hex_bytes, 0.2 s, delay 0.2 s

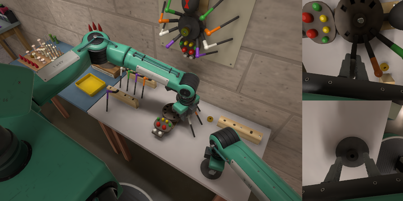R 187 757 281, 0 100 0, -34 0 -94, 48. L 96 708 487, 0 100 1, 78 0 63, 11. Base. Camera 801, -6 76 64, 100 8 0

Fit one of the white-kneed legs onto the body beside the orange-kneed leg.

800800800800800800906800800800800800800C3D800800800
